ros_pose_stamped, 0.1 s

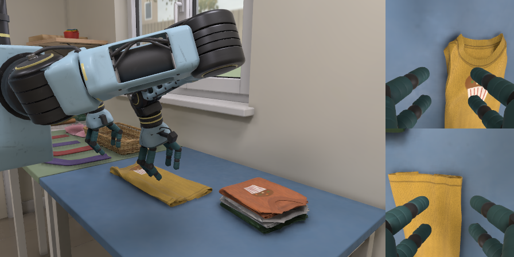R 394 -126 109, 26 0 -97, -97 5 -26, 44, tips 18 -30 131, 19 30 131, -19 31 132, -19 -30 131. L 397 181 109, 25 0 -97, 97 -5 25, 44, tips 19 30 131, 19 -30 131, -19 -30 131, -19 30 131. Base. Camera -115 -761 392, 69 70 -21, 72 -70 1
right_pose: {position: {x: 0.3942, y: -0.1263, z: 0.1093}, orientation: {x: -0.685, y: 0.717, z: -0.089, w: 0.095}}
right_gripper: {position: 0.0444}
right_thumb: {thumb_x: 0.0185, thumb_y: -0.0304, thumb_z: 0.1311}
right_index: {index_x: 0.0186, index_y: 0.0302, index_z: 0.1311}
right_middle: {middle_x: -0.0186, middle_y: 0.0306, middle_z: 0.1315}
right_ring: {ring_x: -0.0186, ring_y: -0.0302, ring_z: 0.1313}
left_pose: {position: {x: 0.3967, y: 0.1814, z: 0.1092}, orientation: {x: 0.718, y: 0.684, z: 0.091, w: 0.090}}
left_gripper: {position: 0.0445}
left_thumb: {thumb_x: 0.0187, thumb_y: 0.0304, thumb_z: 0.1311}
left_index: {index_x: 0.0186, index_y: -0.0303, index_z: 0.1311}
left_middle: {middle_x: -0.0186, middle_y: -0.0301, middle_z: 0.1312}
left_ring: {ring_x: -0.0186, ring_y: 0.0303, ring_z: 0.1314}
base: {forward: 0.0000, left: 0.0000, turn_left: 0.000}

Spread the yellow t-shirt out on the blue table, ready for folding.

right_pose: {position: {x: 0.3977, y: -0.1237, z: 0.1088}, orientation: {x: -0.696, y: 0.707, z: -0.088, w: 0.094}}
right_gripper: {position: 0.0460}
right_thumb: {thumb_x: 0.0185, thumb_y: -0.0307, thumb_z: 0.1311}
right_index: {index_x: 0.0186, index_y: 0.0309, index_z: 0.1312}
right_middle: {middle_x: -0.0186, middle_y: 0.0310, middle_z: 0.1315}
right_ring: {ring_x: -0.0186, ring_y: -0.0306, ring_z: 0.1313}
left_pose: {position: {x: 0.3975, y: 0.1785, z: 0.1091}, orientation: {x: 0.706, y: 0.696, z: 0.092, w: 0.088}}
left_gripper: {position: 0.0463}
left_thumb: {thumb_x: 0.0187, thumb_y: 0.0310, thumb_z: 0.1312}
left_index: {index_x: 0.0186, index_y: -0.0306, index_z: 0.1312}
left_middle: {middle_x: -0.0186, middle_y: -0.0305, middle_z: 0.1313}
left_ring: {ring_x: -0.0186, ring_y: 0.0310, ring_z: 0.1314}
